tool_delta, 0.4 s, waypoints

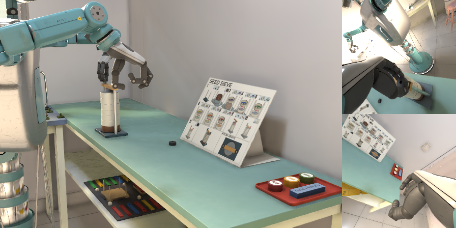R -107 174 1098, 0 100 0, 97 0 25, 21, tips 16 21 106, 17 72 107, 6 44 74. L -326 249 1966, 1 100 1, 21 -1 98, 28, tips 16 -25 124, 24 -67 125, 7 -69 125. Base. Camera 1273, 0 21 98, 100 0 0

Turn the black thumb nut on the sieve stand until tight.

R500500500500500500501t500499501i499500500m500500500 L500499501500501438515t500507500i500491500m500493500 B500500500
